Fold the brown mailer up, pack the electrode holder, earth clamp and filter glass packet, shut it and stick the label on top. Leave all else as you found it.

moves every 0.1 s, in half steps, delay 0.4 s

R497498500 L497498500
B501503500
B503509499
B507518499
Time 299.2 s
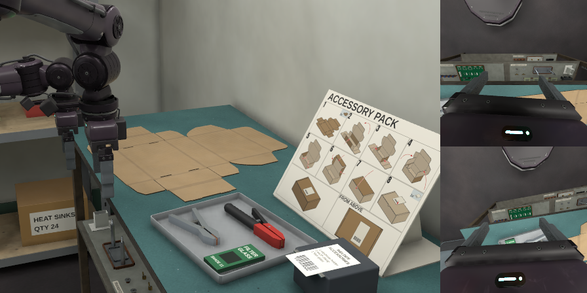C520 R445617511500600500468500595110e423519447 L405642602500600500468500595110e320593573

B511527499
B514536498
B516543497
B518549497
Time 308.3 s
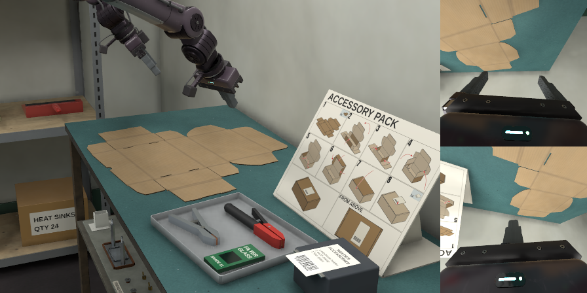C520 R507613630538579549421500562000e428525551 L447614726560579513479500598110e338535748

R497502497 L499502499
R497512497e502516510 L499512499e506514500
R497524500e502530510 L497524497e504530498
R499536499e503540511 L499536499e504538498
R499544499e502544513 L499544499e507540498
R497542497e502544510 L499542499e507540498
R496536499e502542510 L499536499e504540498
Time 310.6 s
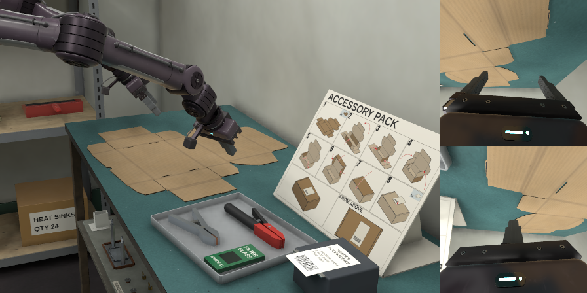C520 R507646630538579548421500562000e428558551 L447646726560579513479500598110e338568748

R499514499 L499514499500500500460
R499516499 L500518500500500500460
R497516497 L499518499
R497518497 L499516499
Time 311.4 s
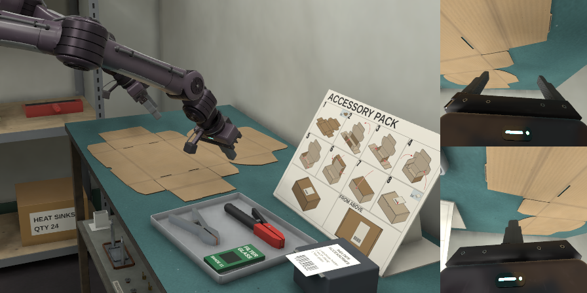C520 R507650630538579549421500561000e428560552 L447650726560579513479500598099e339569747

R499516499 L499516499499500499460
R497518497 L500516497
R500516497 L499514499
R499508499 L499508499
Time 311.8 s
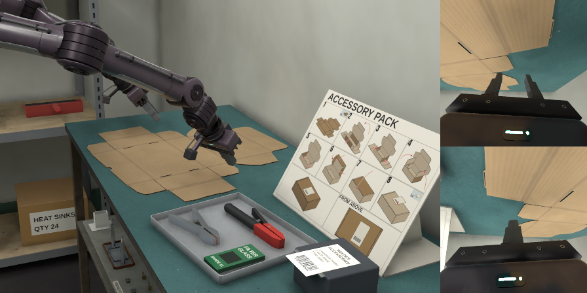C520 R507654630538579549421500561000e428563553 L447654726560579513479500598041e339571747

L499502499
hold
hold
hold
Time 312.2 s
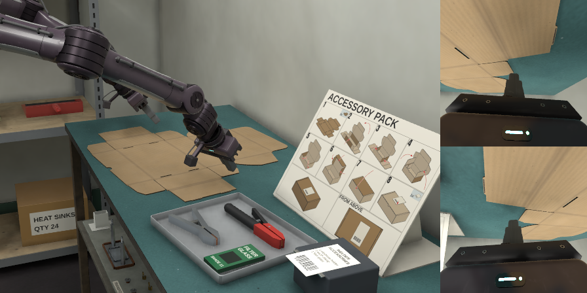C520 R507658630538579549421500561000e428565555 L447658726560579513479501598000e340572746

hold
R500498494
hold
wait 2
R496514499 L499514499
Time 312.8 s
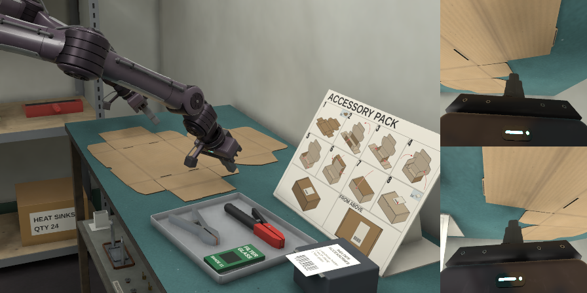C520 R507658630538579549421500562000e428566555 L447658726560579513479501598000e340573746

R496530499 L497530497
R496530499 L497532497
R499520499 L499522499
R497510497
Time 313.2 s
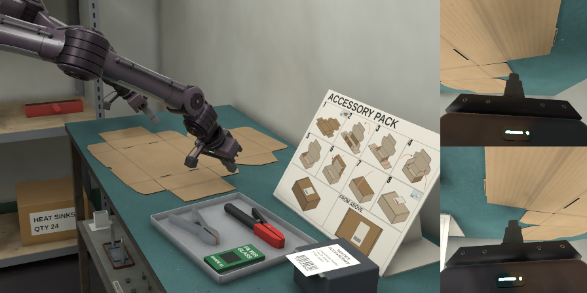C520 R508658629538579549421500562000e428566555 L447658726560579513479501598000e340573746

hold
L499502499
hold
hold
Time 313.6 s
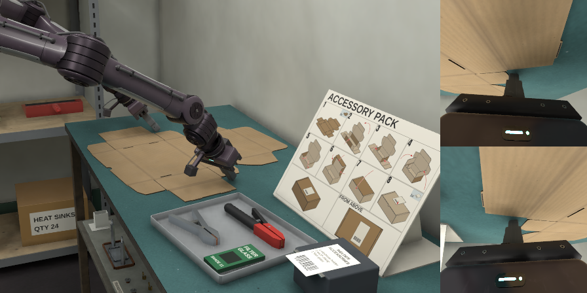C520 R507665629538579549421500561000e427570557 L447665726560579513479501598000e341575745

R496506499 L499506499
R496510499 L499510499
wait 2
R473506499 L487508490500504503500e501496501
R449502499499504501500e499486469 L477506484e492492506
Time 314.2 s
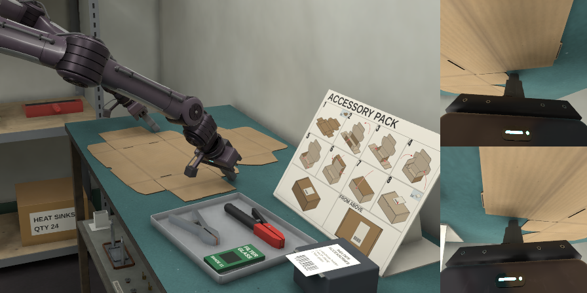C520 R507664629538578549421500562000e427570558 L447665726561578513479501598000e341576745

R432502494500506503500 L465504478500506503500
R423502488500504503500 L457502476500508503500
R424502481500504503500 L453502480499508504500
R427506478500506503500 L457504484499508504500
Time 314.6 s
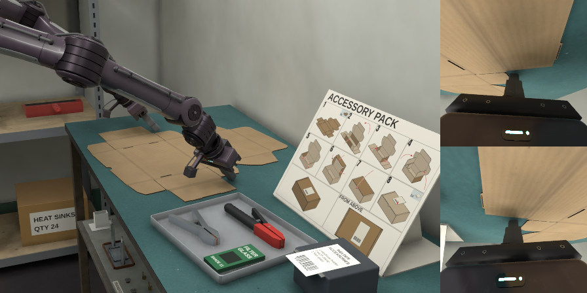C520 R506664629539578549421501562000e427570556 L447665726561578513479500598000e341575745

R431506477499508501500e487492461 L460506487499510504500
R436506475499508501500 L459506489499510504500
R434506474499506501500 L459506489499508504500
R436506475499506501500 L460506487499508504500
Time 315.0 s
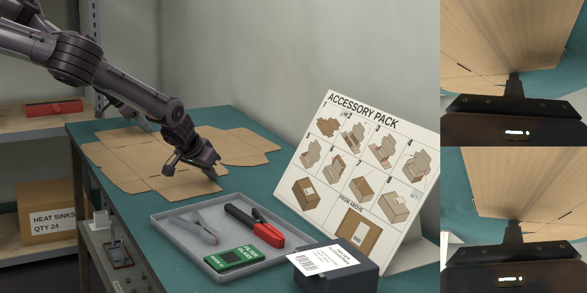C520 R493664627541578547424500566000e425567545 L440664723562578511484500599000e336573747

R446506479500506503500 L467506488500506503500
R464504486 L476502494500506503500
R484490491499500501500 L489484503
R498474493e501482496 L500464511497500503500
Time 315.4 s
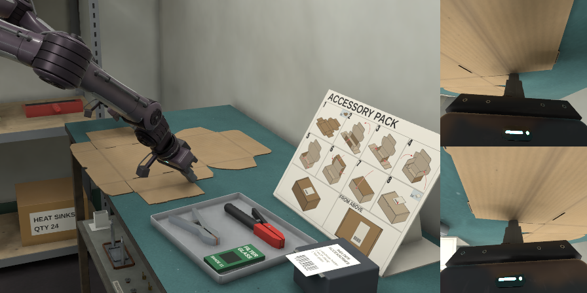C520 R480664623544578544428500570000e422565536 L433664721562578507490500599000e330571748

R489468500499498501500 L509462511484498499500
R466478501499496504500 L509478505470500499500
R445484506499492504500 L510486504466500498500
R432490508497490506500 L510488504465498497500
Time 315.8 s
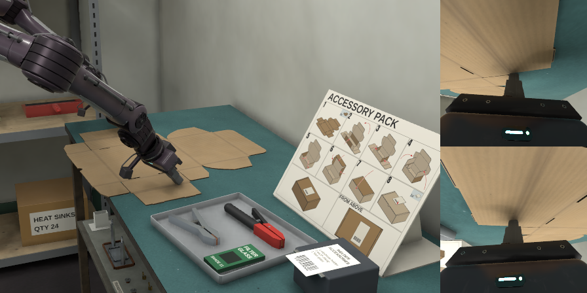C520 R472663620544579543430500572000e419565531 L428663720562578504493500600000e326569749

R427494508497490506500e497494494 L507488504465498497500
R427494511497490506500e500494500 L507488504466498498500
R428496512496490504500e502500504 L510488504466498498500
R427500514497490506500e503502508 L510488504465498497500
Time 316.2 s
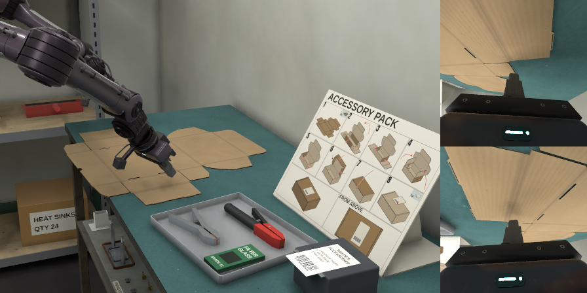C520 R466658621541580544428499569000e418562528 L431657722562578490493518598000e324566750

R427500516497492506500 L510488504465498497500
R427498519497492506500 L510490504465498500500
R427500519497490506500 L511492502466498498500
R430500519497490506500 L513494504465498497500
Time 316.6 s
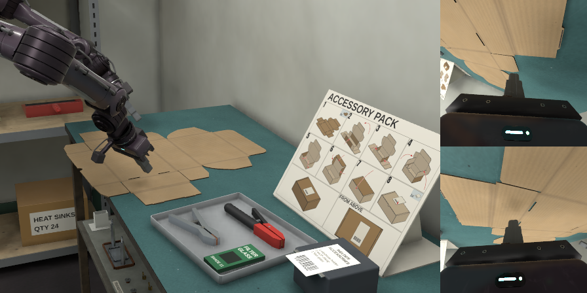C520 R450657623534583544423498564000e417561526 L433655723564572471491544589000e324566750

R430500519497492506500e514506526 L513498504465498497500
R428500518497492506500e515506531 L516498504465498497500e531526491
R430500519497492506500e514510529 L516502504466498498500
R430502519499492504500e512514531 L517502505467498497500
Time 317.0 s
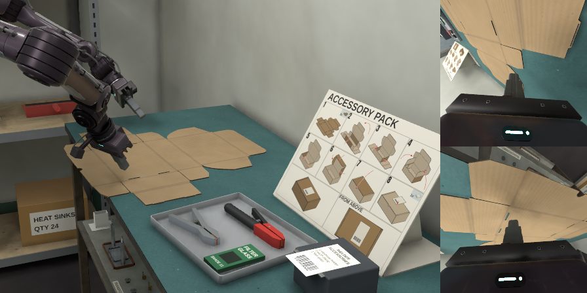C520 R433657628527585545419495558000e418562528 L436653724565560454490567574000e326568749

R431506518497494503500 L517508502465498497500
R434510518497494503500 L519508504465498497500
R440516517 L519508504466498498500
R448518514 L516506504469498498500
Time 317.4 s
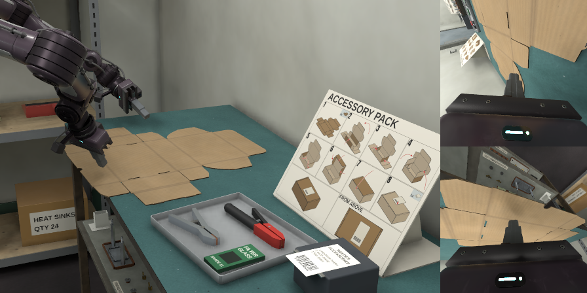C520 R418657633521587544416493553000e421564534 L439653726566545440491585552000e331574747

R468512505 L510502501480498498500
hold
hold
R499498499
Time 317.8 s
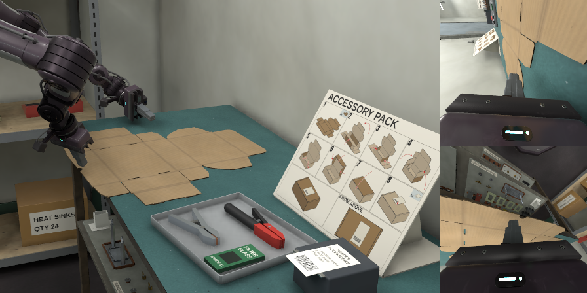C520 R404660638517588544414492550000e423569542 L444655727568526431491596527000e339585741

R506496497 L497498497504500501500
R539488487503504497500e499476477 L493500496520500502500
R576478475504508493500e493462461 L489500495535500503500
R591476470504510493500 L484500493543500504500
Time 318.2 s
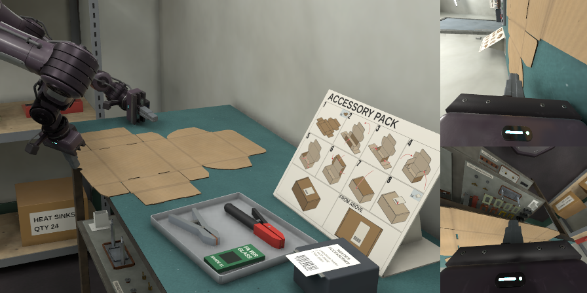C520 R400661638517588544414492550000e423571544 L445656728568519429492598518000e342589738

R593478472505508494500 L483502492545500504500
R594484476505508494500 L483502492545500504500
R596492477504508493500e491480475 L483502495544502506500
R596498477503508494500e495482487 L484502496544502506500
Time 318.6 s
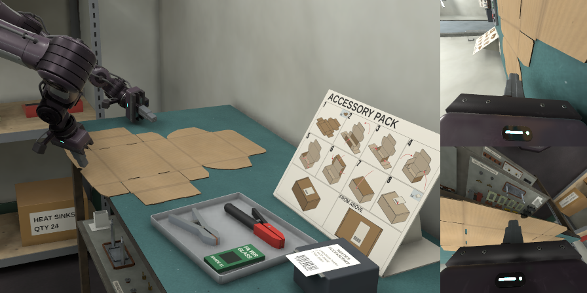C520 R409659636521587544415494552000e423567539 L444656727568530433491594532000e338584742

R597498479503506494500 L486502495544500503500
R596498480503506494500 L484502493544500503500
R597498479503508494500 L484502493544500506500
R596500480503506494500e504494504 L486502495544500506500
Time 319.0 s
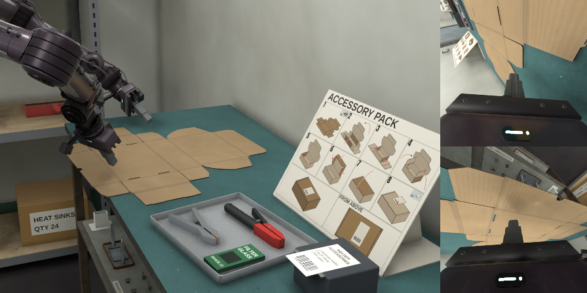C520 R430656630528585546418496557000e419562530 L440657726567553447488577562000e332573747

R594500482504506496500e507498513 L484502493543500504500
R596504486504506496500e510502518 L486502495543500504500
R597508493503506494500e517508532 L486502495544500506500
R596512500503506494500e518514539 L486502495545500504500
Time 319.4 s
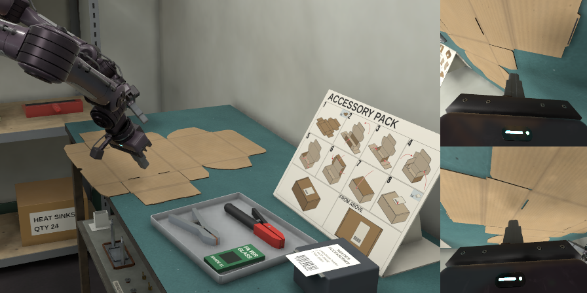C520 R452656626533583546421498561000e418560528 L437658725565569468487551585000e328568749

R588514503503506494500e520518546 L486504495541502503500
R552508500 L490500496526500502500
hold
hold
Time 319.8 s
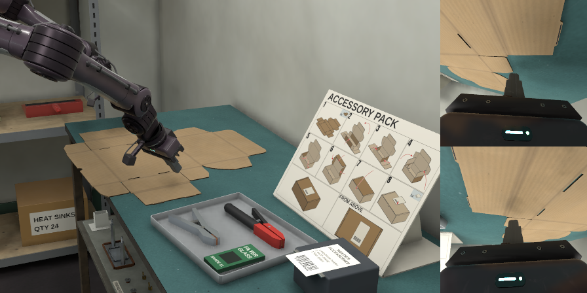C520 R474657623538580546424499565000e421560532 L434659724562578493486520597000e328567749

R496498499
hold
hold
L500500500
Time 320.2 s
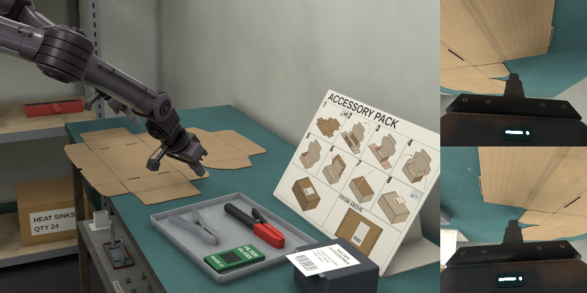C520 R486659623541579546425500567000e423562537 L433659724561579509486500599000e329567749

R499500499 L500500500
L500500500
hold
hold
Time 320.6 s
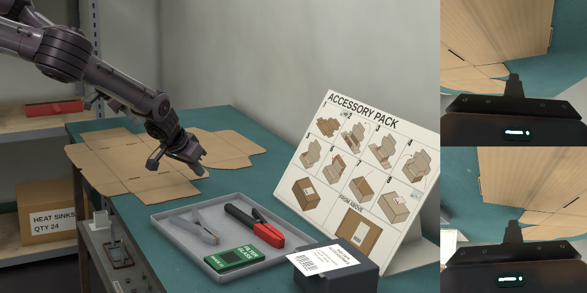C520 R486659623541579546426500567000e423562537 L432659724561579509486500599000e329567749

R496518502 L498510496
R494534503 L497522494
R493530502 L497524494
R492514500 L497518494e517506497
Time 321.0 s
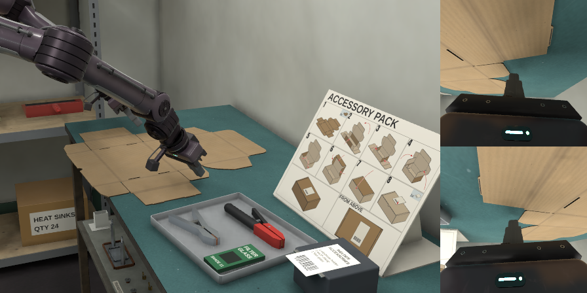C520 R486659623541579546426500567000e423563538 L433659724561579509486500599000e329568749

R483506501 L497512494
R475506501 L497508494
R467506497500500503500 L495506490
R462506491500504503500 L492506485
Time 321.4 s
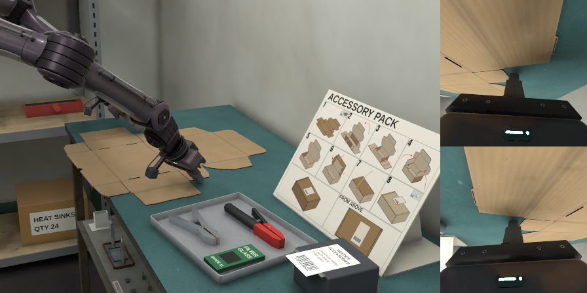C520 R486665624541579546426500567000e423566539 L433664723561579509486500599000e330569748

R460506484499506501500 L487506479499504501500
R458506483499504501500 L482506478499508501500
R458506480499504501500e494496486 L475506480499510501500
R461506480500506503500 L473506482499512501500
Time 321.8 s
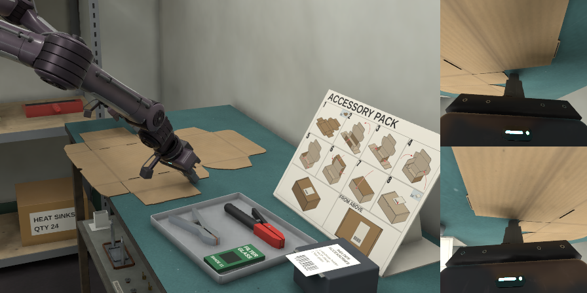C520 R482665624542578546426500568000e423566538 L432665723562578510485499599000e332569748

R470508485 L478506488
R480506489 L486504495499504504500
R493492493497500503500 L494484503
R500476494 L500464511497502503500
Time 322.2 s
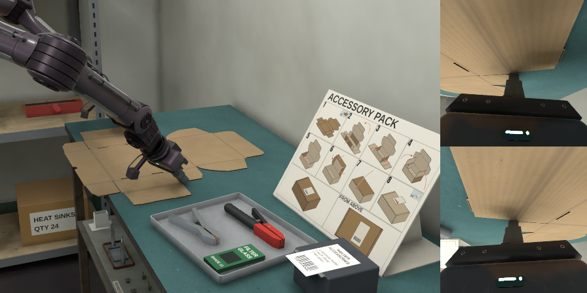C520 R475664622545578544430500571000e420565533 L430665720563577507490500599000e330569749

R487470499499498501500 L507464510484500499500
R465476500497494503500 L509478505472498498500
R445484503496492504500 L509486505466498498500
R432488508497490506500e498486493 L509486505466498498500
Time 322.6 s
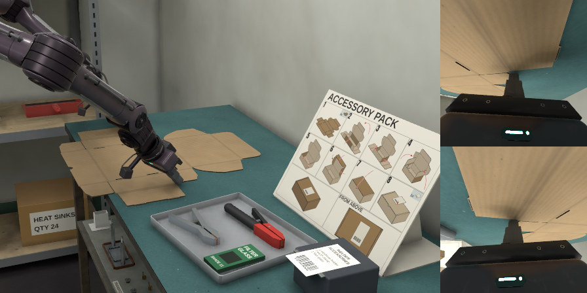C520 R472663620544579543431500572000e419565531 L429662721562579504493501600000e328568749

R427492511497490506500 L510486504465498497500
R427494511497490506500 L509488503465498497500
R425496512496490507500 L509488505466500498500
R427498514496490507500 L510486504466500498500
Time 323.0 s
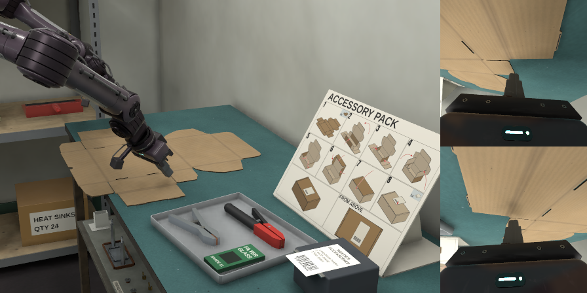C520 R464658621540581544427499569000e418562528 L431658722562577488492522597000e325565750

R430498516497492506500 L510488501465498497500
R428500518499492504500e509500514 L511490502465498497500
R427500519499490504500 L511492505466498498500
R427500519497492506500 L513494504466498498500
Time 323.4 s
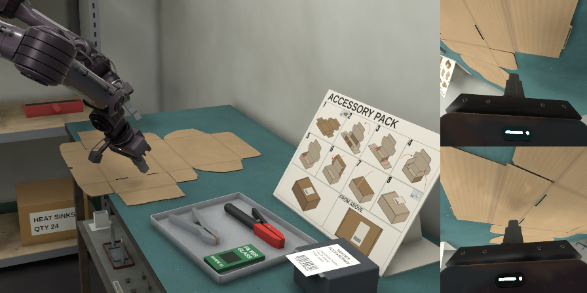C520 R449657624534583544423497564000e417561527 L433655723563572471491544589000e324565750

R428500518497492506500 L513496504465498497500
R430500519497492506500 L513498504465498497500
R428502518496492504500 L516502504466498498500
R428502521497492503500e517512535 L519504504466498498500
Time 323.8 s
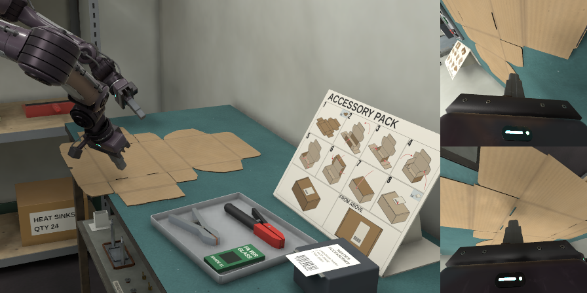C520 R432657629526585545418495558000e419562529 L436653725565559452491569571000e326568749

R433504519499492504500e515510536 L519506504465498497500
R435510516499494504500 L519506504465498497500
R440516515 L519506504466498498500
R445518514 L516506504469496498500
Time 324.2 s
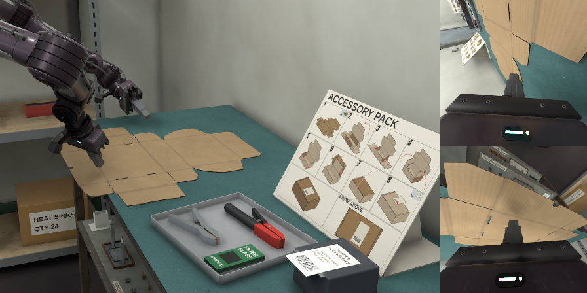C520 R416658633521587544415493553000e421565534 L440654726566543438491586550000e331574747

R468512508500498500500 L508504500480498498500
hold
hold
hold
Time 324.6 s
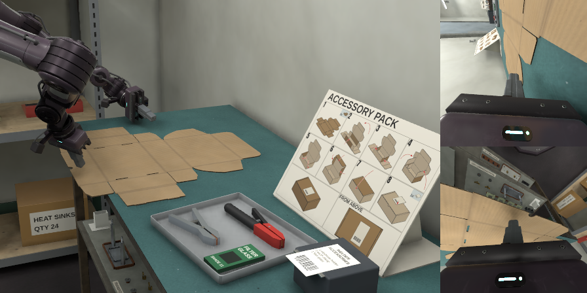C520 R402661638517588544414492550000e423569542 L444656727568524430491597524000e339585741

hold
hold
R500498497 L498496496
hold
L497496497
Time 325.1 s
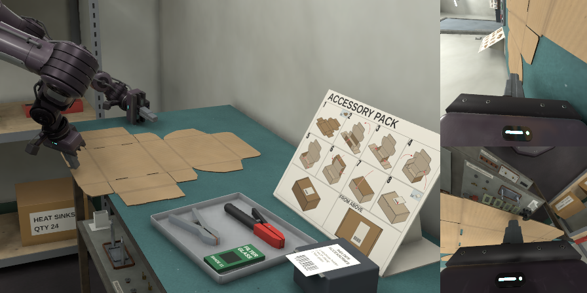C520 R400662639517588544413492549000e424571544 L445656728568519429492598519000e342589738

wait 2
R504512498
R508526500
R510532501e502508510
R511530500 L503498491
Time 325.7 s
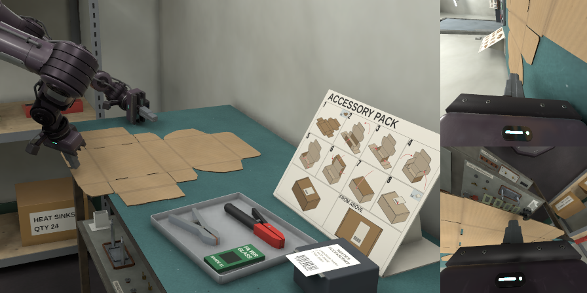C520 R400661639517588544413492549000e424571544 L445656727568519429492598519000e342589738

R511520500 L522498471
L544498451
L553500440
L553500438
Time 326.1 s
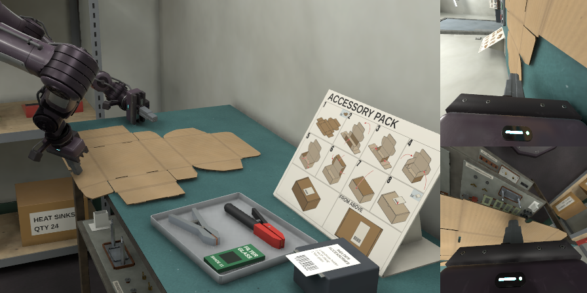C520 R401667639516588544413492549000e423573545 L445656727568519429492598519000e341589738

L550500438500498500500
R507494498 L546498442
R507468498500502497500 L529498464
R510444501503506494500
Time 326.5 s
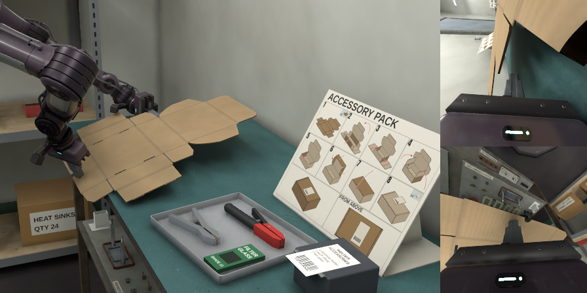C520 R402669639516588544413491549000e423574545 L454656717568519429492598519000e346591736

R524444509512518481500e498488493
R543456519520532467500e502498504 L497498497
R552472521523536464500e515490539
R554486521524534465500e531468592
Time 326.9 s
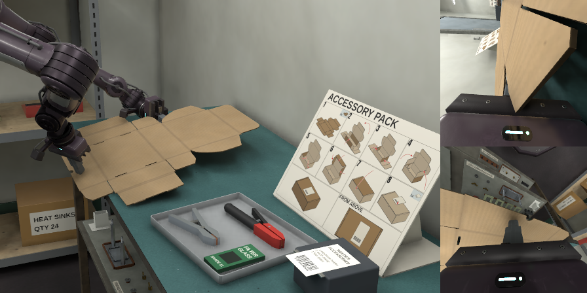C520 R403664639518588544414492550000e423572545 L463656707569519430492598519000e352593732

R567504522523526470500
R580524526520516475500e513490594 L499498499500500500500
R562530522515508484500e499518551
R526526508e495526520
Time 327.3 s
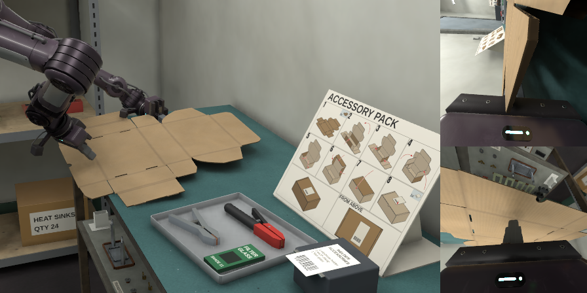C520 R412656643547574548427502568000e425570547 L463656707569519430492598519000e352593731

R506524500503500497500e493526504
R499528499e491530497
R497526497
R497524494
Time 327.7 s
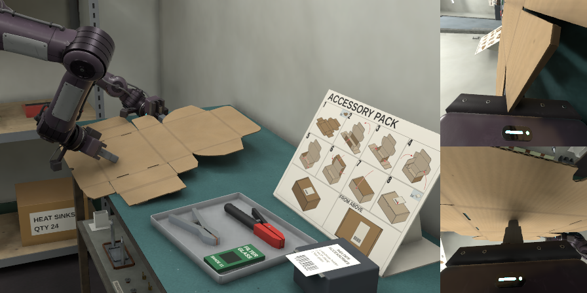C520 R426661648562559551435503576000e429568566 L463656707569520430491598519000e352593732

hold
hold
hold
hold
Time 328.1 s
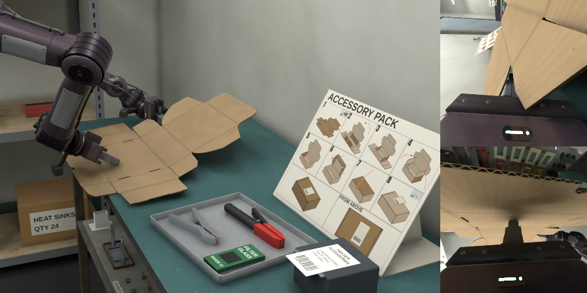C520 R426663649564557552435503576000e428571568 L462656707568519430492598519000e353593731

hold
L503498500
hold
hold
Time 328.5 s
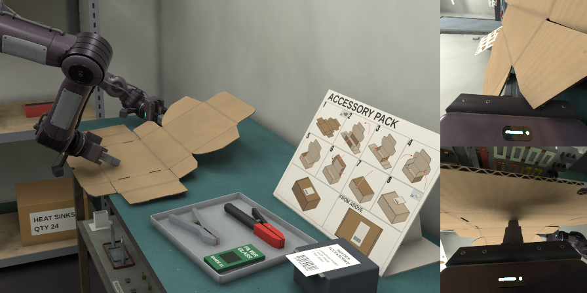C520 R427663649564557552435503576000e428572568 L462656707568520430491598519000e353593731

L500492497500502497500
L494470492498516487500
L488446483496532475500
L472440477500534465500
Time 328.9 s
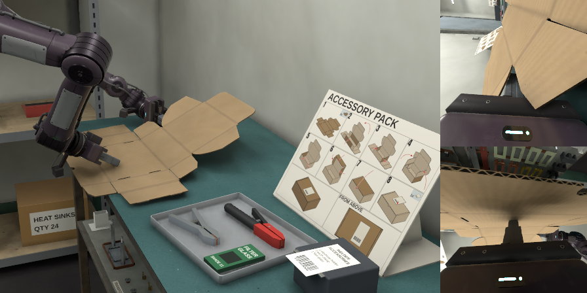C520 R427663649564557552435503576000e428572568 L462656707568520430491598519000e353593731

L457442473507532460500
L440448468512530461500
L430456464514528461500
L422472463517518464500
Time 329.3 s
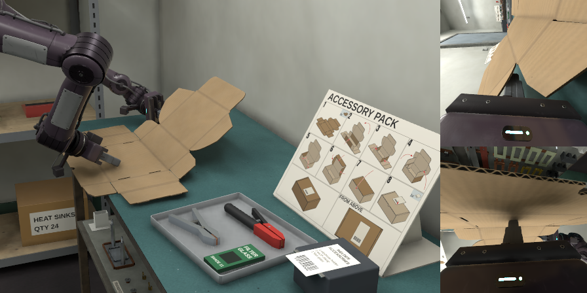C520 R427663649564557552435503576000e428572568 L460649705559511420507598518000e356591730

L420486463517508467500e442468539
L418502461518502484500e446458537
L421516461520500502500
L428532463527500515500
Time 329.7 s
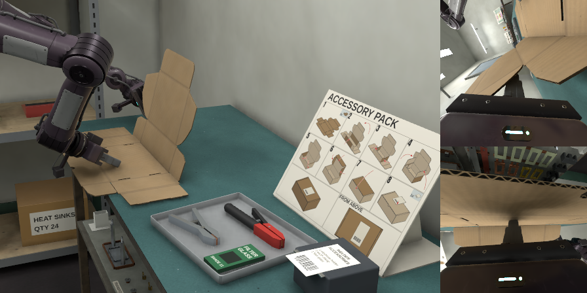C520 R427663649564557552435503576000e427572568 L447639699543503410540589522000e351586736

L437542468532500522500
L461530480522500515500
L490506488506502505500
L523482508487502493500
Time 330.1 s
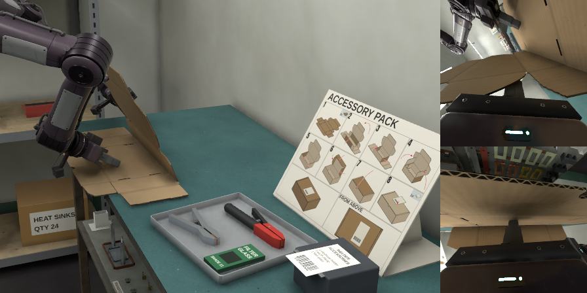C520 R427663649564557552435503576000e427572568 L430641691542514410547581535000e338576745

L550466523473500482500
L565466531471500484500
L573476533474500489500
L577488534479500505500
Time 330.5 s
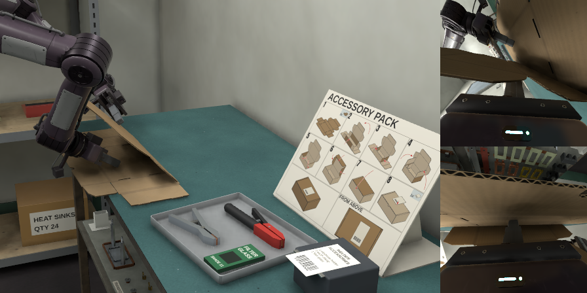C520 R427663649564557552435503576000e427572568 L424645688540526412542580543000e334570748

L572500532484498520500
L556504522488496522500
L536508514492496517500
L527508512495492514500
